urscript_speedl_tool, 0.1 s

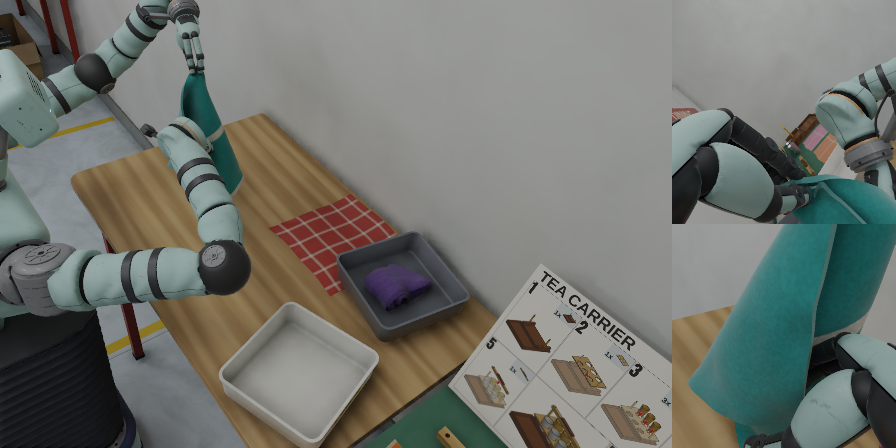R -249 802 1014, -35 91 23, 53 -1 85, 44, tips 13 11 105, 18 67 105, 3 67 105. L -235 601 1072, 21 87 -45, -38 50 78, 2, tips 13 -31 105, 18 -45 106, 3 -47 105. Base. Camera 1784, 7 68 73, 100 -10 0

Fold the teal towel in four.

speedl(in_tool([0.000, 0.000, 0.000, 0.00, 0.00, 0.00]), a=5) # right
rq_move(143) # right
set_thumb([0.000, 0.010, 0.000]) # right
set_index([0.000, -0.015, 0.000]) # right
set_middle([0.000, -0.016, 0.000]) # right
speedl(in_tool([0.000, 0.000, 0.000, 0.00, 0.00, 0.00]), a=5) # left
rq_move(255) # left
set_thumb([0.000, 0.000, 0.000]) # left
set_index([0.000, 0.000, 0.000]) # left
set_middle([0.000, 0.000, 0.000]) # left
set_base([0.000, 0.000, 0.00])
